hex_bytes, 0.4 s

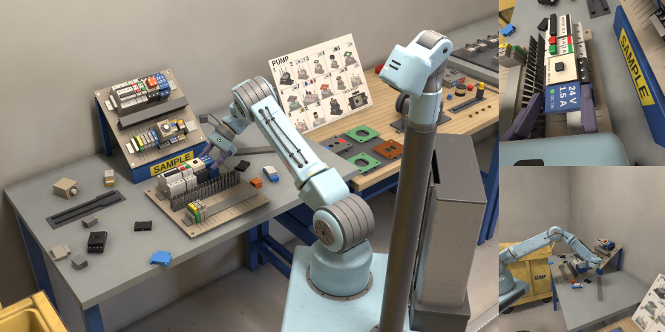R -174 1014 1587, -68 54 -50, -59 -1 81, 60. Base. Camera 1089, -2 55 83, 100 3 0

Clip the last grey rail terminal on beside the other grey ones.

99B81A7B67EC7E581A2A3800800800
